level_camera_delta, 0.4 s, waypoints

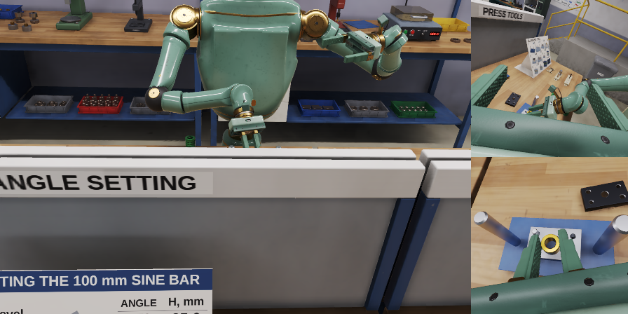R 86 709 1163, 24 66 -71, -95 -1 -33, 24. L 320 380 1234, -92 7 -39, -40 -13 91, 110. Base. Camera 806, 2 53 85, 100 -4 0

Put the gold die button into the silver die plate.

R502516488500500499476 L500500500 B500500500
